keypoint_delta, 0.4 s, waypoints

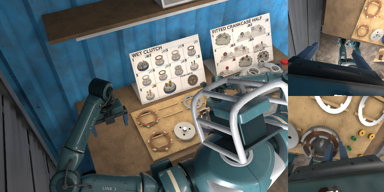R 302 1049 871, 6 99 9, 62 -11 78, 19. L -170 789 586, 1 100 1, 92 -1 39, 110. Base. Camera 1126, -4 73 69, 100 6 0

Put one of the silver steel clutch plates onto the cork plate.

R499470500498501496506499505
